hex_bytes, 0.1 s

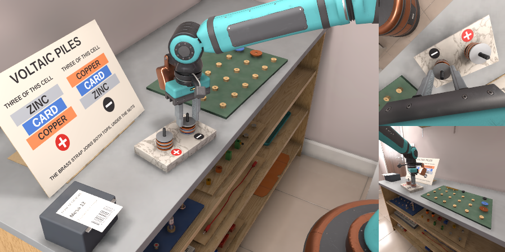R 1 708 1002, 0 100 0, -83 0 -55, 40. Camera 775, 0 59 81, 100 -1 0

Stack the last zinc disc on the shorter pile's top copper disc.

800800806800800800BA2
